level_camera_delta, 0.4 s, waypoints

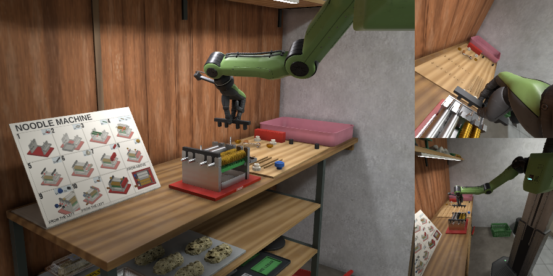R 88 251 1415, 3 100 -2, 64 0 77, 8, tips 15 34 124, 24 57 125, 6 57 125, -10 43 55. Base. Camera 469, 0 22 98, 100 0 0

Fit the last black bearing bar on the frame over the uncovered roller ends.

R496537498498499504492t502516495i498492497m499492496r500500500
